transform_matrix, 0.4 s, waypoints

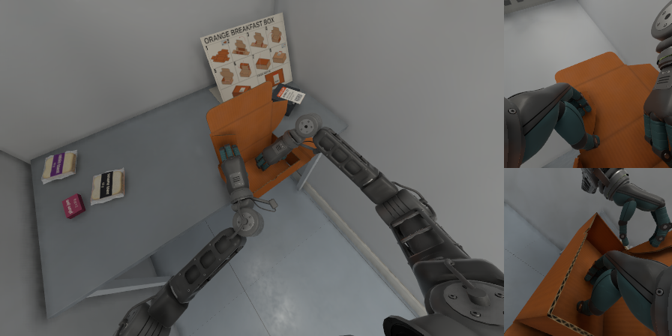R 527 -244 819, 23 5 -97, -12 99 2, 43, tips 15 18 125, 21 76 126, 4 76 126, -13 77 122. L 541 -110 935, 83 -15 -54, -55 0 -83, 50, tips 15 -14 124, 22 -79 126, 4 -79 125, -12 -80 121. Base. Camera 221 -28 1436, 45 -20 -87, -41 -91 0
right matrix: -0.965 -0.123 0.232 0.527 -0.115 0.992 0.046 -0.244 -0.236 0.018 -0.972 0.819; gripper: 0.043; thumb: 0.015 0.018 0.125; index: 0.021 0.076 0.126; middle: 0.004 0.076 0.126; ring: -0.013 0.077 0.122
left matrix: -0.125 -0.550 0.826 0.541 -0.989 0.002 -0.148 -0.110 0.080 -0.835 -0.545 0.935; gripper: 0.050; thumb: 0.015 -0.014 0.124; index: 0.022 -0.079 0.126; middle: 0.004 -0.079 0.125; ring: -0.012 -0.080 0.121
base: 0.000 0.000 0.000

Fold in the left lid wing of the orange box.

right matrix: -0.966 -0.117 0.232 0.526 -0.115 0.993 0.021 -0.245 -0.233 -0.006 -0.973 0.806; gripper: 0.045; thumb: 0.015 0.017 0.124; index: 0.021 0.079 0.127; middle: 0.004 0.077 0.125
left matrix: -0.124 -0.551 0.825 0.554 -0.989 0.001 -0.148 -0.109 0.081 -0.834 -0.545 0.935; gripper: 0.051; index: 0.021 -0.080 0.125; middle: 0.004 -0.080 0.125
